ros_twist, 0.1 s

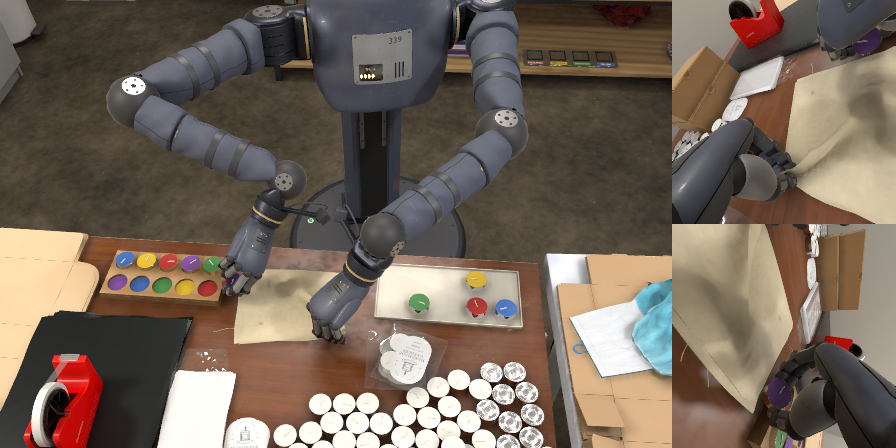R 497 -343 27, -13 -64 -76, 99 -11 -7, 30, tips 15 26 124, 24 72 125, 6 70 125, -10 40 63, -21 39 56. L 623 -166 17, 0 0 -100, -47 88 0, 0, tips 14 -37 125, 21 -52 126, 3 -52 126, -13 -47 121, -28 -49 110. Base. Camera 1262 -165 1032, -66 2 -76, 10 99 -5

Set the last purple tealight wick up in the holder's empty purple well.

right_twist: {linear: {x: -0.002, y: -0.003, z: 0.051}, angular: {x: 0.13, y: 0.03, z: 0.13}}
right_gripper: {position: 0.015}
right_thumb: {thumb_x: 0.000, thumb_y: 0.000, thumb_z: 0.000}
right_index: {index_x: 0.000, index_y: 0.000, index_z: 0.000}
right_middle: {middle_x: 0.000, middle_y: 0.000, middle_z: 0.000}
right_ring: {ring_x: 0.001, ring_y: -0.001, ring_z: -0.014}
right_little: {little_x: -0.003, little_y: 0.000, little_z: -0.009}
left_twist: {linear: {x: 0.000, y: 0.000, z: 0.000}, angular: {x: 0.00, y: 0.00, z: 0.00}}
left_gripper: {position: 0.000}
left_thumb: {thumb_x: 0.000, thumb_y: 0.000, thumb_z: 0.000}
left_index: {index_x: 0.000, index_y: 0.000, index_z: 0.000}
left_middle: {middle_x: 0.000, middle_y: 0.000, middle_z: 0.000}
left_ring: {ring_x: 0.000, ring_y: 0.000, ring_z: 0.000}
left_little: {little_x: 0.000, little_y: 0.000, little_z: 0.000}
cmd_vel: {linear: {x: 0.000, y: 0.000}, angular: {z: 0.00}}
